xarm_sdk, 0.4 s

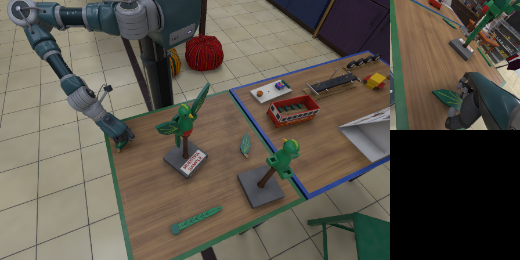R 186 -386 17, -1 1 -100, 93 36 -1, 30, tips 16 16 107, 16 78 108, 6 44 74, -10 40 66, -22 39 59. Base. Camera 730 -495 748, -41 40 -81, 67 74 3
arm.set_servo_cartesian([186.4, -386.1, 16.7, -179.7, -0.8, 111.0])
arm.set_gripper_position(268)
arm.move_thumb(16.0, 15.7, 107.3)
arm.move_index(16.4, 78.4, 108.0)
arm.move_middle(6.0, 43.5, 74.4)
arm.move_ring(-9.9, 40.1, 65.8)
arm.move_little(-21.6, 39.4, 59.2)
base.move(0.0, 0.0, 0.0)

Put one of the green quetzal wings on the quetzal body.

arm.set_servo_cartesian([188.7, -392.6, 10.6, -179.7, -0.5, 111.0])
arm.set_gripper_position(266)
arm.move_thumb(15.9, 15.5, 107.3)
arm.move_index(16.4, 78.5, 108.0)
arm.move_middle(6.0, 43.5, 74.5)
arm.move_ring(-10.1, 40.2, 65.3)
arm.move_little(-21.4, 39.4, 59.3)
